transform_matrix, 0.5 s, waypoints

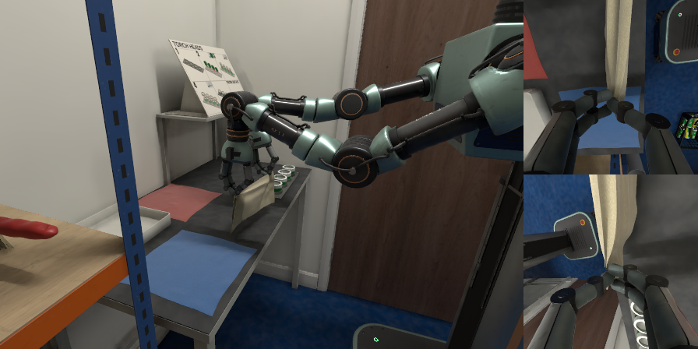R 597 -64 900, -33 2 -94, 93 -19 -33, 0, tips 0 -5 142, 12 5 144, -12 7 145. L 629 130 901, 3 -1 -100, -98 19 -3, 0, tips 0 4 142, 12 -6 145, -12 -5 144. Base. Camera 342 802 1216, 28 -90 -34, -95 -31 3
right matrix: 0.184 0.927 -0.328 0.597 0.982 -0.188 0.018 -0.064 -0.045 -0.325 -0.945 0.900; gripper: 0.000; thumb: 0.000 -0.005 0.142; index: 0.012 0.005 0.144; middle: -0.012 0.007 0.145
left matrix: -0.188 -0.982 0.032 0.629 -0.982 0.188 -0.007 0.130 0.001 -0.032 -0.999 0.901; gripper: 0.000; thumb: 0.000 0.004 0.142; index: 0.012 -0.006 0.145; middle: -0.012 -0.005 0.144
base: 0.000 0.000 0.000

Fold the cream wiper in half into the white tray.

right matrix: 0.191 0.923 -0.334 0.587 0.980 -0.197 0.017 -0.029 -0.050 -0.331 -0.942 0.902; thumb: 0.000 0.016 0.129; index: 0.012 -0.011 0.136; middle: -0.012 -0.011 0.136
left matrix: -0.215 -0.972 0.094 0.625 -0.976 0.217 0.018 0.164 -0.038 -0.088 -0.995 0.903; thumb: 0.000 -0.016 0.129; index: 0.012 0.012 0.135; middle: -0.012 0.011 0.136
